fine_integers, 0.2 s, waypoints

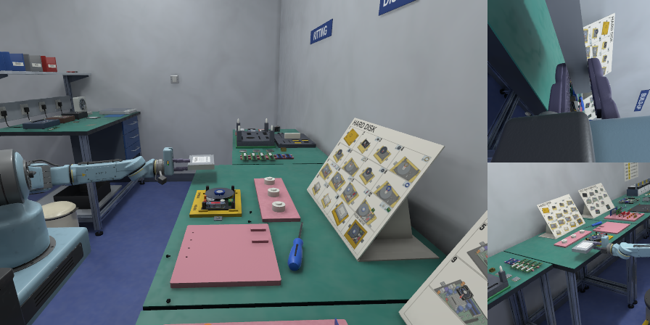R 585 -307 877, 8 -100 -1, 0 -1 100, 20. Base. Camera -508 -496 1219, 96 -3 -29, -3 -100 0
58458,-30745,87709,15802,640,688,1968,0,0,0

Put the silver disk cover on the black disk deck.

56148,-31403,90901,15668,606,592,0,-64,1,0
